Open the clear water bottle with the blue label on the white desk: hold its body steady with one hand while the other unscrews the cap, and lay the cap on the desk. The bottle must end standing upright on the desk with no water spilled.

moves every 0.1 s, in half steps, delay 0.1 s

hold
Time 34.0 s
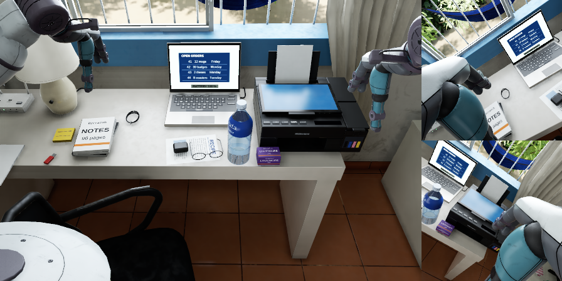C544 R587616400500600501502499600119t521486652i530630654m506630655e605608271 L419620445500600500497500400119t522514652i530370654m506370654e327615369

hold
Ri501500500m501500500 L500500500
Ri503500500m502500500
Rm503500500
Ri503501500
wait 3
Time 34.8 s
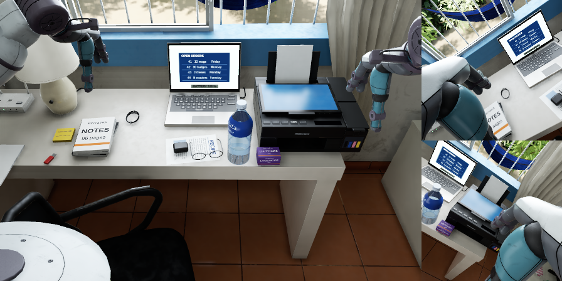C544 R587616400500600501502499600119t521486652i534630653m509630655e605608271 L419620445500600500497500400119t522514652i530370654m506370654e327615369

hold
Le497488493
Le492472485
Le491460478
Le492458476
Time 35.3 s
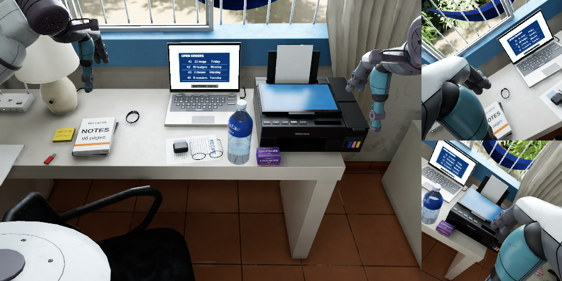C544 R587616400500600501502499600119t521486652i534630654m509630655e605608271 L419620445500600500497500400119t522514652i530370654m506370654e326613367

Le493464479
hold
hold
hold
hold
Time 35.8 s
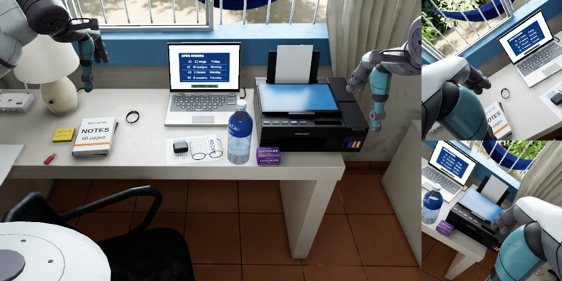C544 R587616400500600501502499600119t521486652i534630654m509630655e605608271 L419620445500600500497500400119t522514652i530370654m506370654e325606364

hold
R485506516500506500500t500502501i500498501m500498500 L514510502501498494500
R468510533500512500500t500505501i500494501m500494500 L532524505502496486500
R449518555500518500500t500508501i500491501m500491500 L549542510505492481500e504522513
R436522569500524500500t500510501i500491500m500490500 L561552512506490475500e507528517
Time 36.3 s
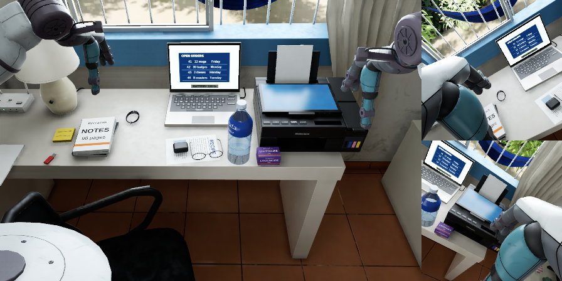C544 R585617403500600501506499600119t521488652i534626655m509628654e604604273 L423622446505600501498501400119t522514652i530370654m506370654e325608365

R429526574500528500500t500511501i500493499m500490500 L571556509507490471500e507534519
R429526574502528500500i500493499m500490500 L573554510507490471500
R430526572502526498500i500492500m500489500 L571556509505490470500
R432528572502526498500t500502498i500491500m500489500 L571558509505490470500
R431528576502528500500t500505499i500490500m500490500 L569558511507488469500
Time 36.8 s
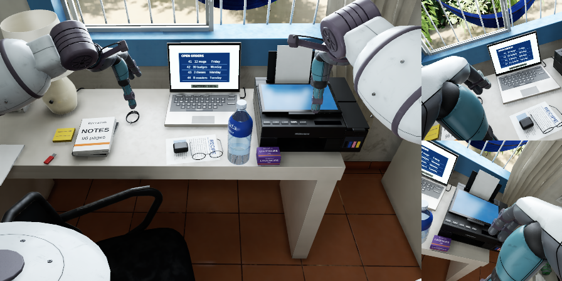C544 R565624424501600499531500595088t521502654i534611655m509609654e591583287 L444637449531595508510505401119t522514652i530370654m506370654e328617370

R431528576502528500500t500509500i500497500m500495500 L569558511507488469500e513546520
R431530574502526500500t500510500i500496500m500497500e436466585 L571560511507490471500
R434530572504526501500t500503500m500498500e457498594 L571560511507490471500
R436534573502528500500t501516499i499489499m500490498e469522602 L571564511507490471500
R435534575502528498500t499500500i500499500m500499500e469534606 L571562511507490471500
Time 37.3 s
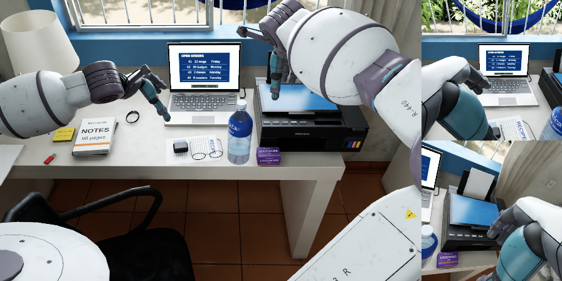C544 R547632444500600500554500584069t522512653i534602655m509601654e574572310 L464652452554583517522506403119t522514652i530370654m506370654e333630376

R433538574502526498500t499500500i500500499e467544608 L567566513507490471500
R434538572502526500500t499496500i500504500m500505501e463550607 L565566512507488471500
R438542571502526500500i500501500e459556607 L565566512507488471500
R443548568500526500500e458562601 L567568513507490471500
R454548559500522500500e461564589 L564572516507490469500
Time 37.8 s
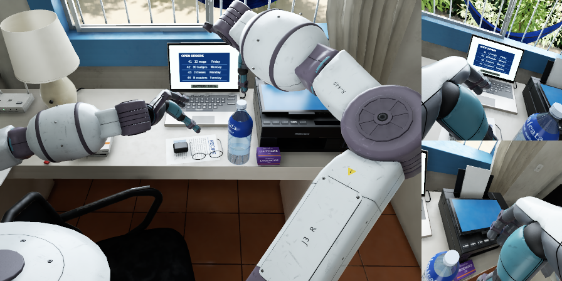C544 R530643463500600500573500568066t521515653i533601654m509601654e565584338 L482669456571565527533503405119t522514652i530370654m506370654e342648383

R466546549500518500500e471560570 L560572516507490471500
R479538533502514498500e478544547 L546560514506490477500
R489530518502510498500e489534531 L531542509505492483500
R497514506 L516522503504496490500
R500504500500502500500 L504506501
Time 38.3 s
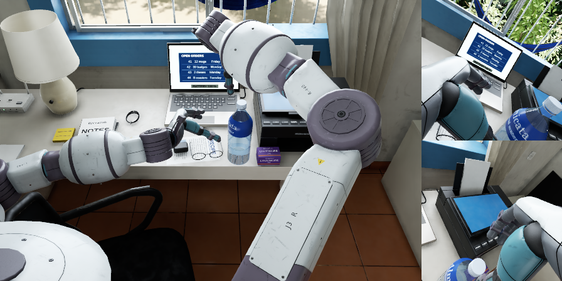C544 R523653473500600500582500557066t521515653i533601654m509601654e557597355 L495683460581548535540500408119t522514652i530370654m506370654e352669385

hold
hold
R500504500500502500500 L532516513t500499500i500501500m500502500
R500508500500504500500 L567532525t500496501i500505501m500505500e568522515
R502514500500506500500 L585542528t500496501i500505501m500505500e585524516
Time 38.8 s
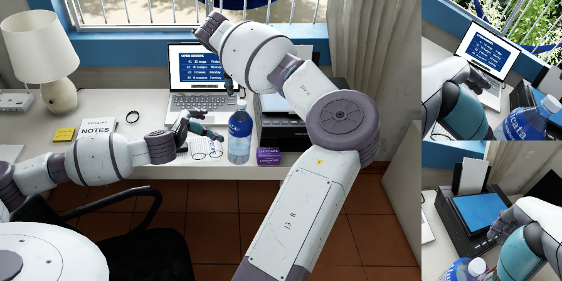C544 R523653473500600500583500556066t521515653i533601654m509601654e557598356 L498684461581547535540500408119t522513652i530371654m506370654e356672385

R502518500500508500500 L580542531t500494501i500507501m500505500e583520511
R498516498500510500500 L576542530t500494501i500505500m500505500e584520509
R496516497500510500500 L572540530t500495501i500502500m500501500e582518507
R498514498500508500500 L565538527t500483502i500509501m500506500e574516504
R500510500500508500500 L555530523t499500500i500501500m500501500e563516500
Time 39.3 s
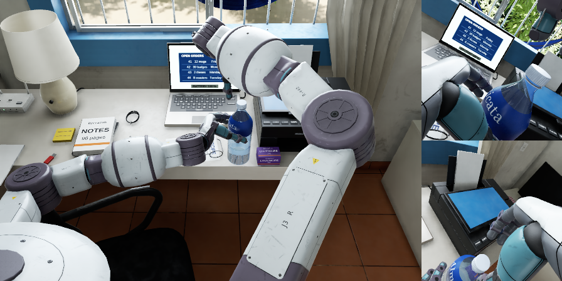C544 R523658472500600500587500549066t521515653i533601654m509601654e556599358 L520696469581547535540500408105t522504654i530380655m506377654e377677388

R500508498500506500500 L540524517t500492501i500507501m500504500e549514498
R498506500500504500500 L528516513t500507498i500495499m500499500e535508497
L515508506e518504499
R500502500 Li500495499e508500501
hold
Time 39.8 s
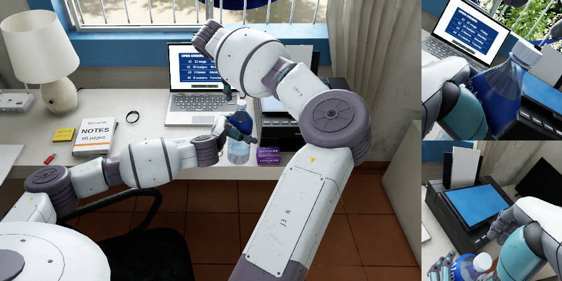C544 R523659472500600500589500546066t521515653i533601654m509601654e555600359 L529701472581547535540500408100t522501654i530381655m506380654e389680388

Lt500501500
Rt500502500i500498500m500498500 Lt500497500i500502500m500502500
R500506500500502500500t500505500i500495500m500495500 Lt500493500i500505500m500505500
R500514498 Lt500490500i500508500m500509500
R500518498500504500500t500501500i500499500m501500500 Lt500490500i500510500m500510500
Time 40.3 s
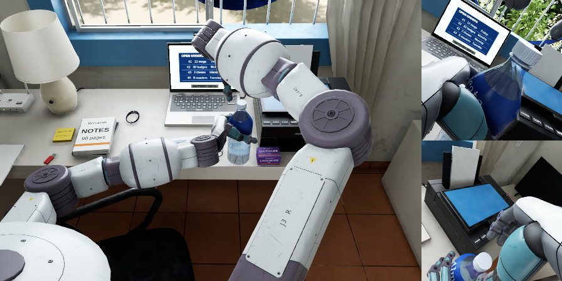C544 R523660472500600500589500545060t521518653i533598655m509598654e555600359 L529701472581547535540500408095t522499653i530384655m506383654e389679388

R502518498500504500500t501510499i500496500m500496499 Lt500490500i500511500m500511500
R500518500500504500500t500501500i500499500m500498500 Lt500489500i500511500m500511500
R500518498t500504500i500497500m500497500 Lt500489500i500498500m500499500
R500518498500504500500t500497500i501500500m500500501 Lt500501500i500499500m500501500
R502518498 Lt501486499i500511499m500507499
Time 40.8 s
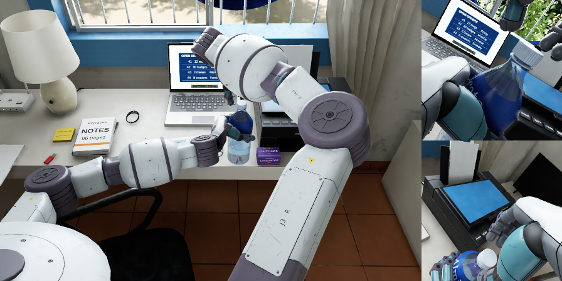C544 R523665472500600500591500543052t521522653i533595655m509595654e555601359 L529701473581547535540500408072t522487653i530396655m506392655e389679388

R502516500500504500500t500498500i500501500m500501500 Lt502469495i500527497m500515498
R500512500 Lt503455490i500531495m500519497
R500508500500502500500 Li499527496
R500506498 Lt503454488i499528495m500521496
hold
